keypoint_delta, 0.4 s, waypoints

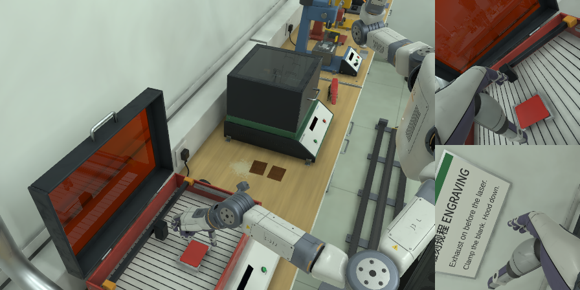R 334 263 1314, -97 -16 -20, -23 20 95, 96, tips 15 -12 123, 21 106 124, 4 106 125, -13 107 122, -28 104 102. L -64 873 671, -10 99 5, 90 12 -42, 96, tips 16 12 123, 24 -105 124, 6 -105 125, -10 -40 66, -22 -39 59. Base. Camera 1078, 0 63 77, 100 0 0

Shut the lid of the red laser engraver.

R500500500 L499468500466500517511496496t499483501i500513501m500515500r500500500l500500500 B500500500
